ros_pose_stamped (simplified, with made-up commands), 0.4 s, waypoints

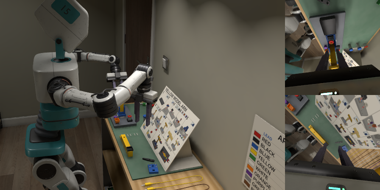R 423 -297 1006, 0 0 -100, 65 -76 0, 50. L 409 147 935, 0 -64 -77, 100 0 0, 32. Base. Camera 39 -1506 1706, 27 87 -40, 96 -29 3
right_pose: {position: {x: 0.4226, y: -0.2969, z: 1.0062}, orientation: {x: -0.938, y: -0.346, z: 0.000, w: 0.001}}
right_gripper: {position: 0.0502}
left_pose: {position: {x: 0.4095, y: 0.1472, z: 0.9345}, orientation: {x: 0.663, y: 0.666, z: -0.242, w: 0.241}}
left_gripper: {position: 0.0318}
base: {forward: 0.0000, left: 0.0000, turn_left: 0.000}

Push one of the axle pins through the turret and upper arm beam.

right_pose: {position: {x: 0.4228, y: -0.2973, z: 1.0059}, orientation: {x: -0.938, y: -0.346, z: 0.000, w: 0.001}}
left_pose: {position: {x: 0.4096, y: 0.1508, z: 0.9345}, orientation: {x: 0.663, y: 0.666, z: -0.242, w: 0.241}}
left_gripper: {position: 0.0418}
base: {forward: 0.0000, left: 0.0001, turn_left: 0.000}
